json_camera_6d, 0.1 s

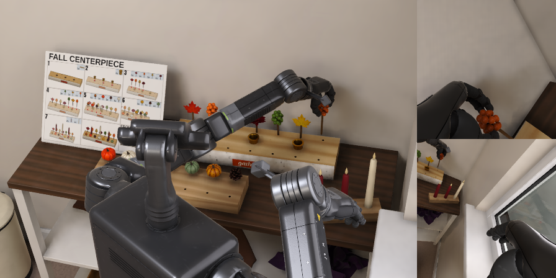R 221 178 1321, 6 77 64, 72 -47 51, 96, tips 15 -12 123, 21 106 124, 4 106 125, -13 107 122, -28 104 102. L 340 -94 2062, 24 60 77, -61 71 -36, 30, tips 15 -23 124, 24 -68 125, 6 -69 125, -10 -43 56, -22 -42 51. Base. Camera 1446, -6 -77 -63
{"right": {"position": [0.221, 0.178, 1.321], "rotation": [-0.694, -0.428, 0.580, 0.718, -0.473, 0.510], "gripper": 0.096, "thumb": [0.015, -0.012, 0.123], "index": [0.021, 0.106, 0.124], "middle": [0.004, 0.106, 0.125], "ring": [-0.013, 0.107, 0.122], "little": [-0.028, 0.104, 0.102]}, "left": {"position": [0.340, -0.094, 2.062], "rotation": [0.759, 0.380, -0.529, -0.607, 0.706, -0.364], "gripper": 0.030, "thumb": [0.015, -0.023, 0.124], "index": [0.024, -0.068, 0.125], "middle": [0.006, -0.069, 0.125], "ring": [-0.010, -0.043, 0.056], "little": [-0.022, -0.042, 0.051]}, "base": [0.000, 0.000, 0.000]}

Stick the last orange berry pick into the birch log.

{"right": {"position": [0.220, 0.178, 1.321], "rotation": [-0.694, -0.427, 0.580, 0.718, -0.473, 0.510], "gripper": 0.096, "thumb": [0.015, -0.012, 0.123], "index": [0.021, 0.106, 0.124], "middle": [0.004, 0.106, 0.125], "ring": [-0.013, 0.107, 0.122], "little": [-0.028, 0.104, 0.102]}, "left": {"position": [0.349, -0.086, 2.078], "rotation": [0.762, 0.374, -0.528, -0.599, 0.717, -0.356], "gripper": 0.015, "thumb": [0.017, -0.038, 0.120], "index": [0.023, -0.061, 0.124], "middle": [0.006, -0.062, 0.123], "ring": [-0.010, -0.044, 0.055], "little": [-0.021, -0.042, 0.051]}, "base": [0.000, 0.000, 0.000]}
